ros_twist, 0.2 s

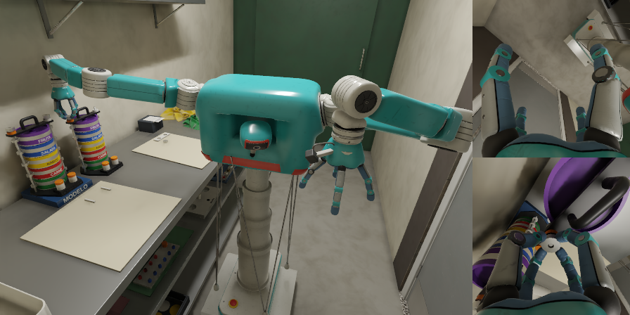R 122 -821 296, 3 0 -100, 9 100 0, 24, tips 0 -19 123, 18 0 123, 0 18 123, -19 0 123. L 408 278 341, 0 0 -100, 0 -100 0, 126, tips 0 73 123, 73 0 123, 0 -73 123, -73 0 123. Base. Camera 959 226 696, -83 -28 -47, -32 95 0

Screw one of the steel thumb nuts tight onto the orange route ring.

right_twist: {linear: {x: 0.004, y: -0.004, z: 0.000}, angular: {x: 0.00, y: -0.02, z: -0.05}}
right_gripper: {position: 0.028}
right_thumb: {thumb_x: 0.000, thumb_y: -0.016, thumb_z: 0.003}
right_index: {index_x: 0.015, index_y: 0.000, index_z: 0.002}
right_middle: {middle_x: 0.000, middle_y: 0.014, middle_z: 0.002}
right_ring: {ring_x: -0.016, ring_y: 0.000, ring_z: 0.003}
left_twist: {linear: {x: 0.000, y: 0.000, z: 0.000}, angular: {x: 0.00, y: 0.00, z: 0.00}}
left_gripper: {position: 0.126}
left_thumb: {thumb_x: 0.000, thumb_y: 0.000, thumb_z: 0.000}
left_index: {index_x: 0.000, index_y: 0.000, index_z: 0.000}
left_middle: {middle_x: 0.000, middle_y: 0.000, middle_z: 0.000}
left_ring: {ring_x: 0.000, ring_y: 0.000, ring_z: 0.000}
cmd_vel: {linear: {x: 0.000, y: 0.000}, angular: {z: 0.00}}
